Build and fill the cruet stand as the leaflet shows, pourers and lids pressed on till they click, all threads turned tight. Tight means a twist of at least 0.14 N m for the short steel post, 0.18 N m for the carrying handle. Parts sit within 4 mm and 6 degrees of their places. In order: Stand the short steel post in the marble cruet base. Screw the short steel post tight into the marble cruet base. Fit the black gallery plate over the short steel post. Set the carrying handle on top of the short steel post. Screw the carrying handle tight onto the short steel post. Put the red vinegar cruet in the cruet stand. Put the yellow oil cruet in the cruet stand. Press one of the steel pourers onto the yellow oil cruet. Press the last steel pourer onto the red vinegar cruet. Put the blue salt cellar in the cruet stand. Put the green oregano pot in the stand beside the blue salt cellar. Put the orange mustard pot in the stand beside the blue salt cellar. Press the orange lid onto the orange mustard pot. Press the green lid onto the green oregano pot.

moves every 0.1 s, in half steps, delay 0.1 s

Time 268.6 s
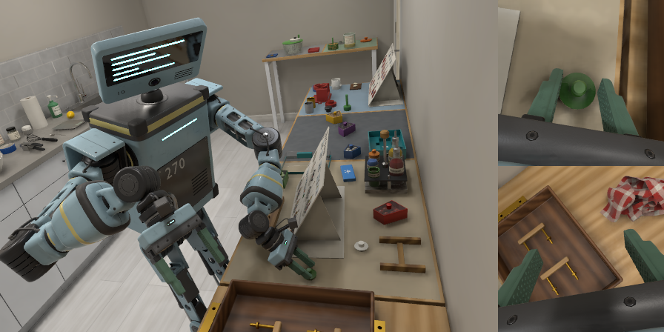C527 R457621387547576455431500428090e362612413 L515698462566572478468500405040e494630543

hold
L500500500500500500467
hold
hold
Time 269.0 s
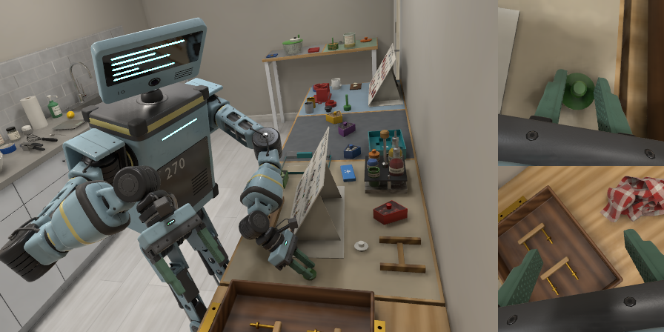C527 R457621387547576455431500428090e362612413 L515698461566572478468500405017e494630543

L500500500
hold
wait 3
L500472500
L502442500e518460503
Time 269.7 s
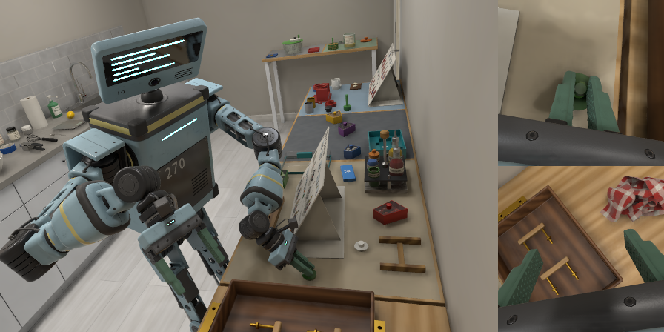C527 R457621387547576455431500428090e362612413 L515698462566572478468500405014e495629543

L508416498
L512406499
L518400499
L526398499
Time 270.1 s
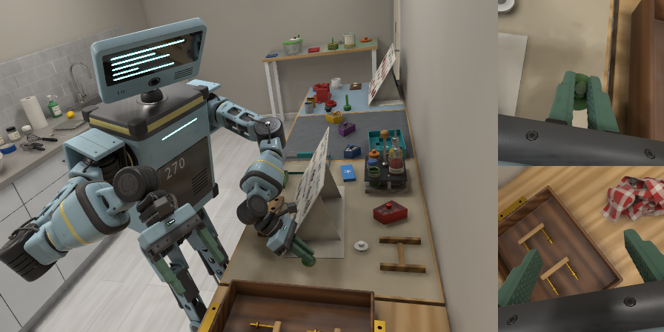C527 R457621387547576455431500428090e362611413 L516679461566572478468500405014e500617545

L536400500
L546404502
L556410505
L566418509
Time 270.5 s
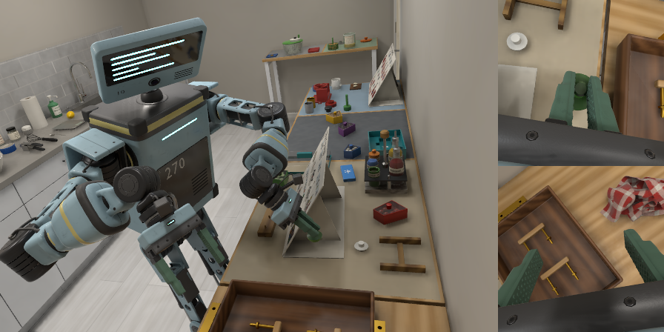C527 R457621387547576455431500428090e362611413 L524658462566572478468500405014e504606549

L573426516
L579434524500502500500
L583444532500506500500
L584454538500510500500
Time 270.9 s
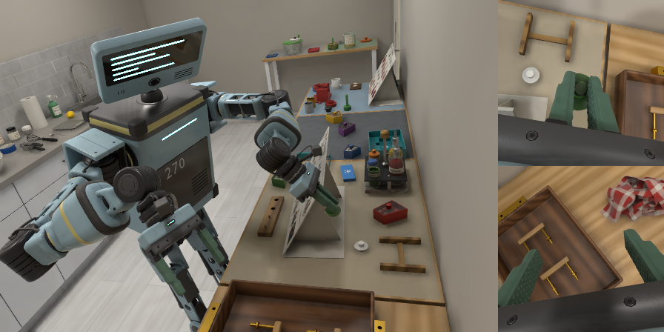C527 R457621387547576455431500428090e362611413 L540642466565572477467500406014e510599556

L586462548500514500500
L583470556500516500500e536482572
L579478564500516500500
L575484570500516500500
